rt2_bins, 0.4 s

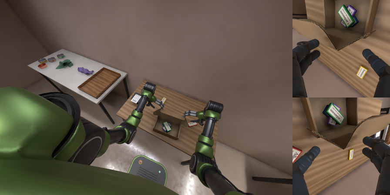R 559 -162 256, -1 61 -79, 1 79 61, 82, tips 0 -51 146, 12 48 147, -12 49 147. L 561 108 256, -1 -62 -79, 5 79 -62, 82, tips 0 51 145, 12 -49 147, -12 -49 146. Base. Camera 103 28 1007, 55 23 -80, 39 -92 0

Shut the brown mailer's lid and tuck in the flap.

0 122 128 115 129 121 135 88 128 128 128 128 128 128 128 128 128 120 126 115 128 128 131 87 128 128 128 128 128 128 128 128 128 128 128 128
